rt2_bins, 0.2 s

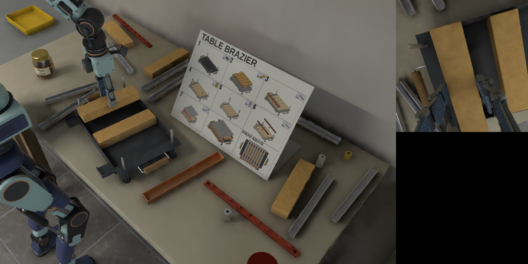R 338 -203 118, 1 0 -100, -20 -98 0, 53. Base. Camera -166 -1090 963, 51 47 -72, 68 -73 1

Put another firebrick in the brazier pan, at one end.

0 128 128 124 128 128 128 179 128 128 128
